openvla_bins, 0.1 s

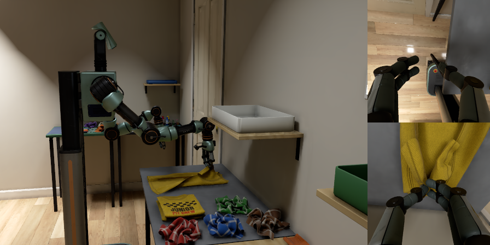R 140 234 1815, 7 96 28, -44 -22 87, 0, tips 0 -9 145, 12 3 146, -12 3 147. L -135 154 2139, 18 97 15, 20 11 -97, 35, tips 0 27 145, 12 -26 146, -12 -25 146. Base. Camera 1413, 1 -98 -18

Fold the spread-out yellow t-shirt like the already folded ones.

126 131 135 129 120 128 0 128 128 128 128 128 128 128 128 128 128 128 128 128 128 128 72 128 128 128 128 128 128 128 128 128 128 128 128
